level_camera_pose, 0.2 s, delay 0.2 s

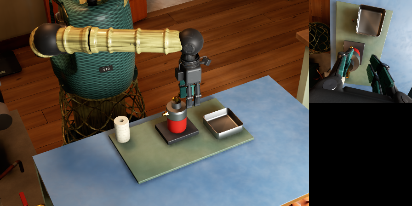R 86 1127 1418, 1 100 1, 30 0 -95, 49. Camera 2171, -2 63 78, 100 3 0
R522782604501600501530500405049

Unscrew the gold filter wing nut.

R511781606501600501522501402050
